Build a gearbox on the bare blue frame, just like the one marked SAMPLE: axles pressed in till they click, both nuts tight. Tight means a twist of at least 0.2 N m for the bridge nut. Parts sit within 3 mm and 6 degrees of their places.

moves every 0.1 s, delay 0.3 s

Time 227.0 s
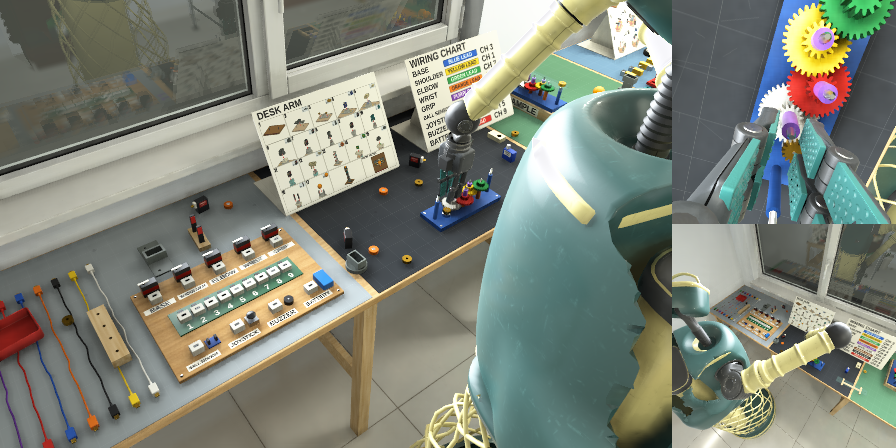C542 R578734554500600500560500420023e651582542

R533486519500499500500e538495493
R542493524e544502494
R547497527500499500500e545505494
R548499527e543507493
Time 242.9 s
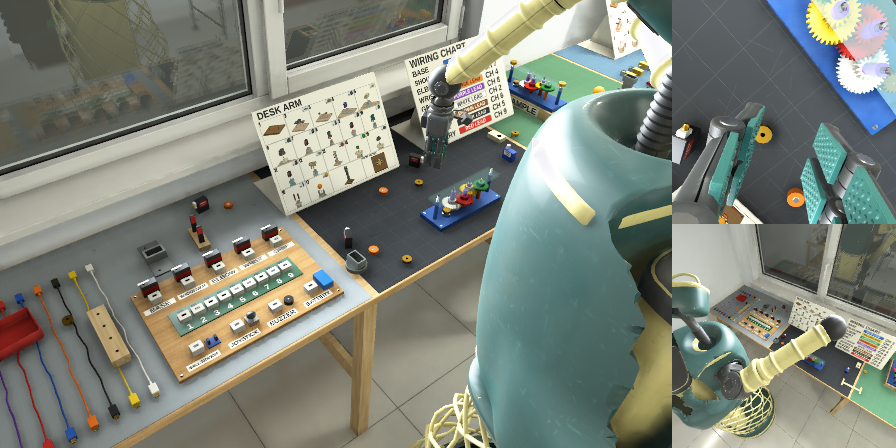C542 R568727580500600500474500403042e641582542

R494504506501482501500
R494504505501482501500e505513505
R496503503500486500500
hold
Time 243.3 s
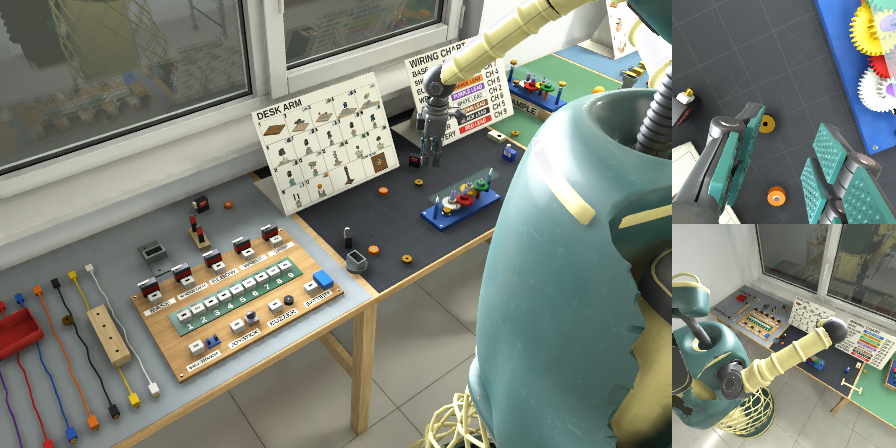C542 R566729583500600500503500400042e642588544

hold
R499500500
hold
R499502501500496500500
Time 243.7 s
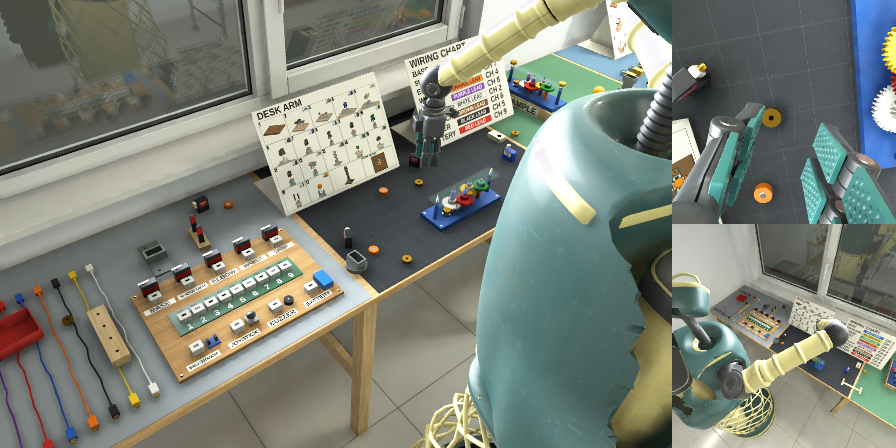C542 R565730584500600500516500401042e643590545

R497504502500489500500
R496505503500484500500
R496505503500483500500
R497506503500483500500
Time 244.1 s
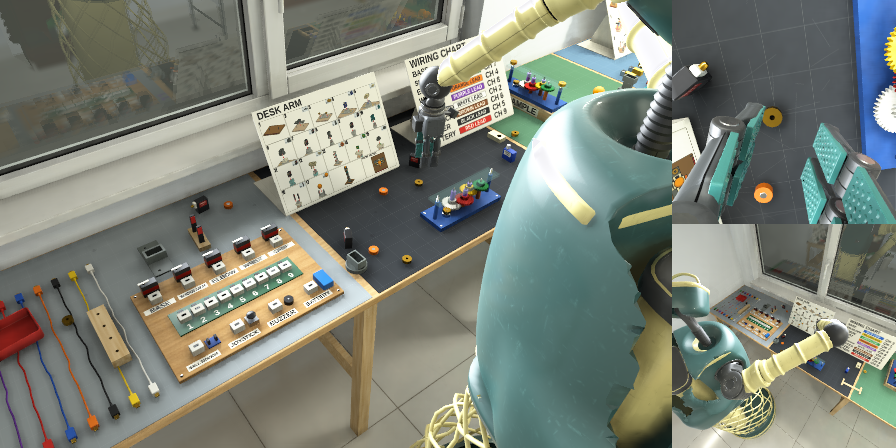C542 R564731584500600500520500402042e643592546

R498507503500483500500e504513504
R497508502500483500500e504513504
R497508502500483500500e502511503
R498508501501482500500e502511503
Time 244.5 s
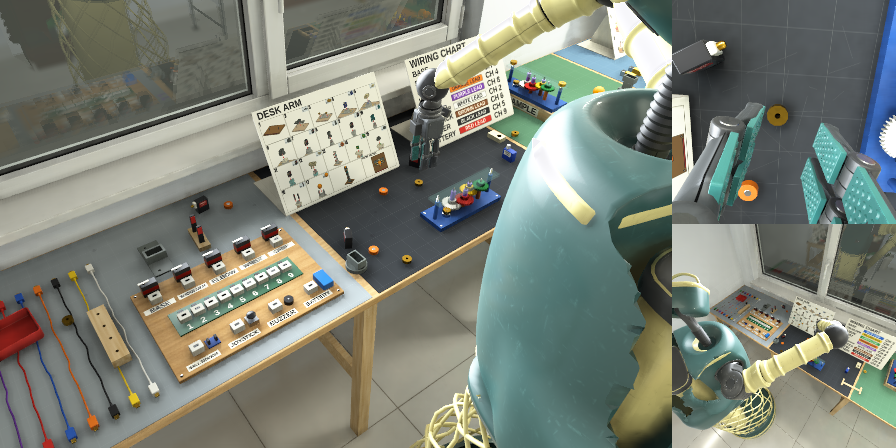C542 R563734586501600500548499412042e644597547

R498508501501482500500e503512503
R499509500500484500500e501509502
R500510500500487500500e500509502
R500510500500491500500e500509502
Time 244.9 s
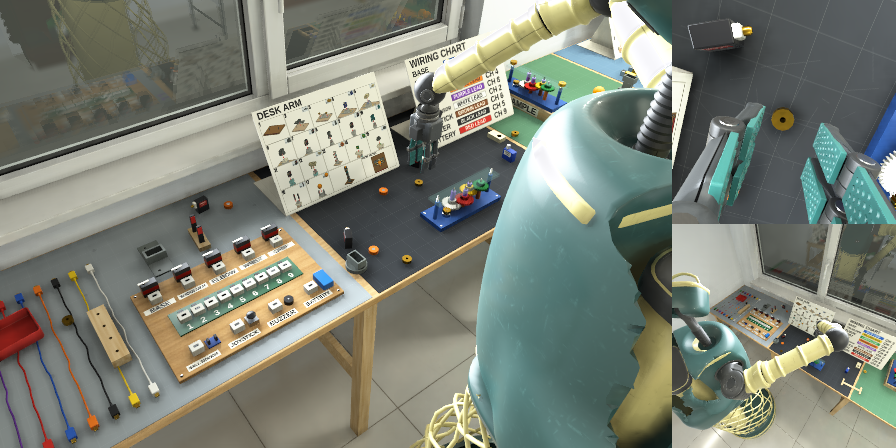C542 R562737586501600500568500426042e645602549

R500512500
R499510500
hold
hold
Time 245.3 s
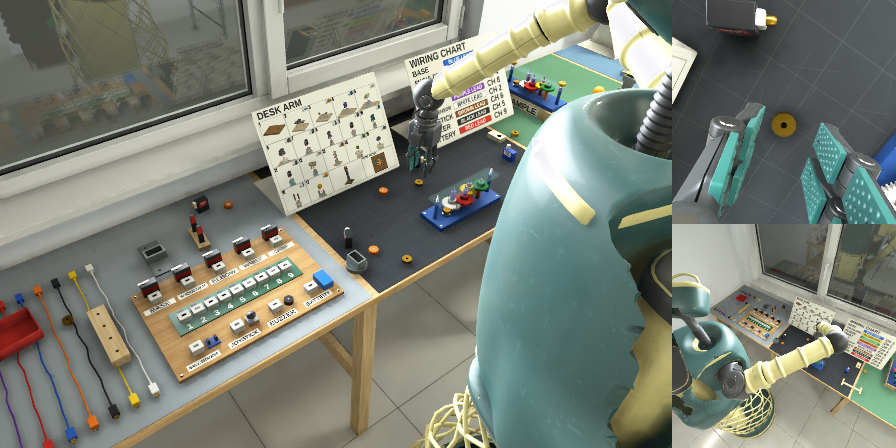C542 R562741587501600500579499439042e644606550

hold
hold
R500508500
R500516499
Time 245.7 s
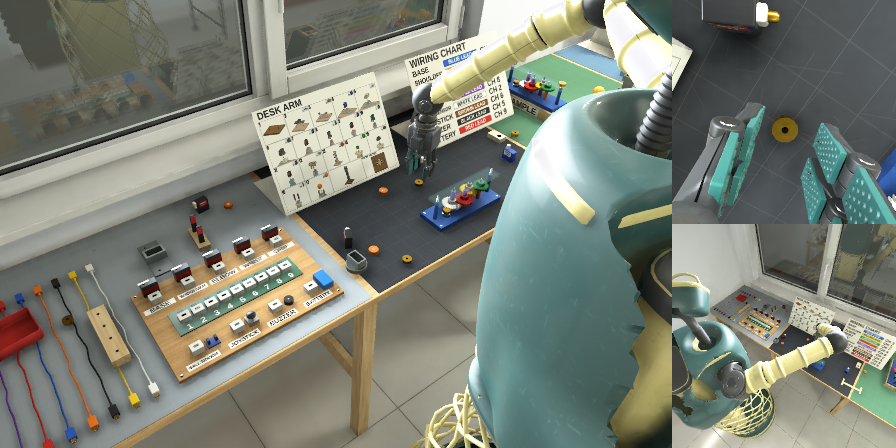C542 R562743587501600500579499439042e644607550

R500520499
R500518500
R500513500
R500509499
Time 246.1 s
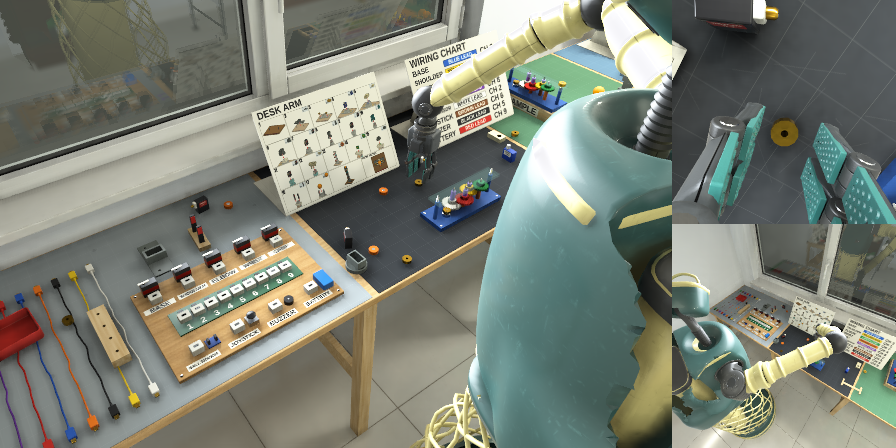C542 R562748586501600500579499439042e642611550

hold
hold
hold
R500500500500500501473
